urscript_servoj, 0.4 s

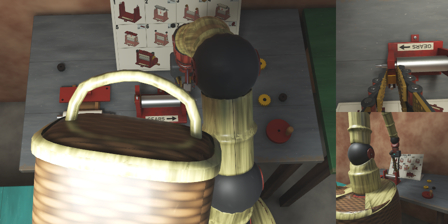R joints 5 9 22 116 0 33 7, 476 -41 165, 0 0 -100, 21 98 0, 19. Torso joints 245. Base. Camera -95 162 1414, 37 -10 -92, -25 -97 0
servoj([0.0930, 0.1629, 0.3825, 2.0250, 0.0014, 0.5721, 0.1200])
rq_move(217)
set_torso([0.245])
set_base([0.000, 0.000, 0.0000])

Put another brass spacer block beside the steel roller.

servoj([0.0953, 0.1724, 0.3896, 2.0219, 0.0021, 0.5585, 0.1174])
rq_move(236)
